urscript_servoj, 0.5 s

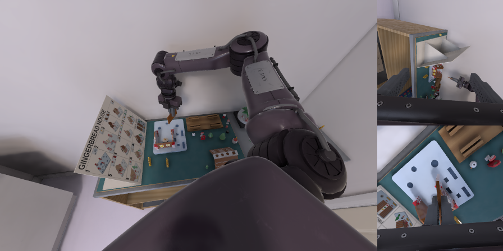R joints 104 41 -117 82 -74 13 14, 549 -270 202, 0 0 -100, -89 -45 1, 4. L joints 105 146 -86 122 -72 48 138, 262 440 364, 66 -56 -50, 45 -23 86, 110. Torso joints 861. Base. Head -38 52. Camera 113 -45 715, 48 -38 -79, -61 -79 0
servoj([1.8070, 0.7098, -2.0371, 1.4282, -1.2915, 0.2189, 0.2377]) # right
rq_move(246) # right
servoj([1.8341, 2.5464, -1.5094, 2.1334, -1.2565, 0.8300, 2.4012]) # left
rq_move(0) # left
set_torso([0.861])
set_base([0.000, 0.000, 0.0000])
set_head([-0.6617, 0.9075])

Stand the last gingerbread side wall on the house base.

servoj([1.7548, 0.5875, -2.0079, 1.3431, -1.2806, 0.2247, 0.9410]) # right
rq_move(255) # right
servoj([1.8337, 2.5462, -1.5067, 2.1330, -1.2577, 0.8320, 2.4020]) # left
set_base([0.000, 0.000, 0.0001])
